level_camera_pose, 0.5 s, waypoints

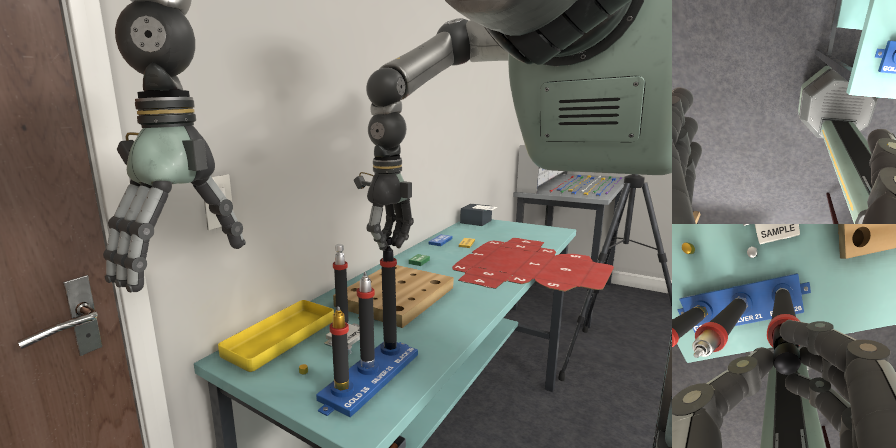R 99 279 897, 0 100 3, 72 -2 70, 18, tips 0 -17 145, 23 7 144, 0 19 147, -23 7 144. L -184 157 488, 0 100 0, 62 0 78, 126, tips 0 76 145, 23 -74 147, 0 -74 147, -23 -74 147. Base. Camera 524, -1 26 97, 100 4 0
R525570474500600503572498570018t500500500i500500500m500500500r500500500 L454539372500600500562500578126t500500500i500500500m500500500r500500500 B500500500

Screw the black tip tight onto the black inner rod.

R525570475500600501505499600032t500492500i500515502m500505499r500514502
